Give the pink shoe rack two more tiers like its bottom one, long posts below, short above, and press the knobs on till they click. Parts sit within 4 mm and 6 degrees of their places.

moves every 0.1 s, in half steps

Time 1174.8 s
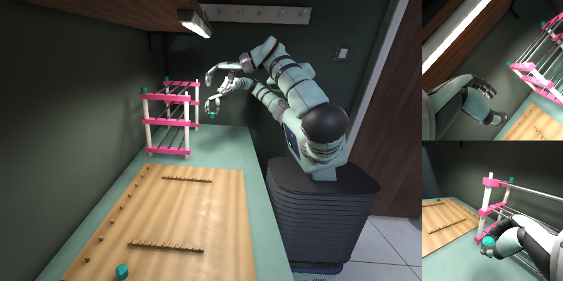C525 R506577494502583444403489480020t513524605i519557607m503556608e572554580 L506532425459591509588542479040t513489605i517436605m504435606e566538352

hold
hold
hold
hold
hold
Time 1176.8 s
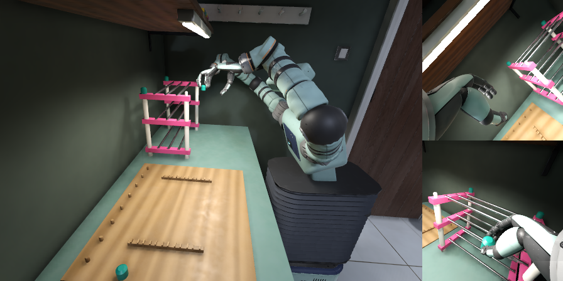C525 R493550532494583445401490496020t513524605i519557607m503556608e579552583 L506533424459591509588542479040t513489605i517436605m504435606e566538352

R474452586502512502500e485486487
R473454588502512500500e477482480
R476458586502510500500
R476468576502508500500
R479478563502506500500
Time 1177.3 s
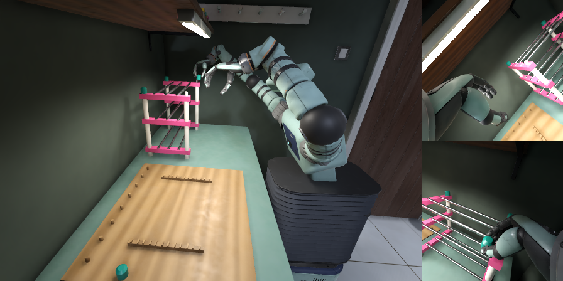C525 R485539556489583446401490504020t513524605i519557607m503556608e574548578 L506533424459591509588542479040t513489605i517436605m504435606e566538353

R487490543
R492498527500504502500
R497500514
R502500502502502500500
R502498498
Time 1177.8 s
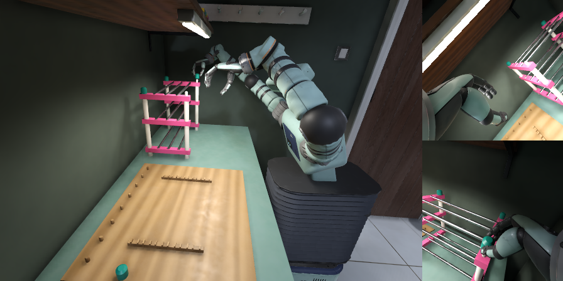C525 R483539563488583446401490507020t513524605i519557607m503556608e571547576 L506533424459591509588542479040t513489605i517436605m504435606e566538353

hold
hold
R502500496502500500500
R500502494506500498500
hold
